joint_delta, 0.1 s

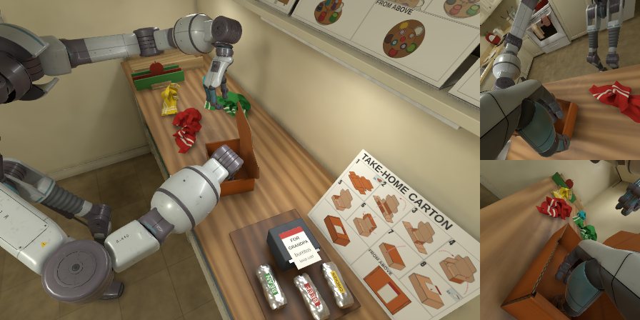R joints 90 35 -74 88 96 -54 -65, 767 -3 885, 28 11 -95, -20 98 6, 32, tips 18 30 154, 30 82 154, 5 83 155. L joints 103 44 -64 88 104 -98 -79, 736 216 1096, 22 12 -97, 52 82 22, 36, tips 21 -30 153, 30 -86 155, 6 -86 154. Torso joints 462. Base. Camera 748 -696 1659, 5 71 -70, 100 -6 2

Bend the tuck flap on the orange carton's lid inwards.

R491495499484502504481507t501495501i500503501m500500500 L515478489483473465414500t500500500i500500500m500500500 T499 B500500500
